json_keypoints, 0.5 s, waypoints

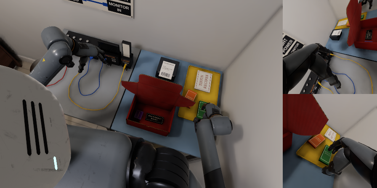R 378 -470 101, 0 1 -100, 98 -21 0, 62, tips 17 8 124, 27 86 125, 6 86 125, -13 40 67. L 481 107 273, -6 7 -100, -68 73 9, 96, tips 17 13 122, 29 -106 123, 6 -107 125, -18 -107 121. Base. Camera 54 -155 950, 42 2 -91, 14 -99 4
{"right": {"points": [378.3, -470.8, 221.3, 338.3, -461.5, 101.3, 418.6, -478.8, 101.3], "thumb": [16.8, 7.7, 123.8], "index": [27.1, 86.2, 125.2], "middle": [5.6, 86.3, 124.8], "ring": [-13.1, 40.4, 66.7]}, "left": {"points": [487.9, 98.8, 392.8, 441.8, 149.0, 278.3, 520.5, 64.4, 268.2], "thumb": [16.9, 12.7, 121.9], "index": [29.1, -106.0, 123.5], "middle": [5.6, -107.0, 124.6], "ring": [-18.0, -107.0, 121.0]}, "base": [0.0, 0.0, 0.000]}

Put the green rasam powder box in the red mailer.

{"right": {"points": [448.0, -497.8, 168.3, 408.0, -491.2, 48.0, 489.7, -504.6, 48.6], "thumb": [16.6, 7.1, 124.0], "index": [27.2, 87.1, 125.2], "middle": [5.6, 87.1, 124.9], "ring": [-13.2, 40.4, 66.8]}, "left": {"points": [488.1, 99.0, 392.6, 441.9, 149.3, 278.1, 520.7, 64.7, 268.0], "thumb": [16.8, 12.6, 122.0], "middle": [5.6, -106.9, 124.6]}, "base": [0.1, -0.1, 0.000]}
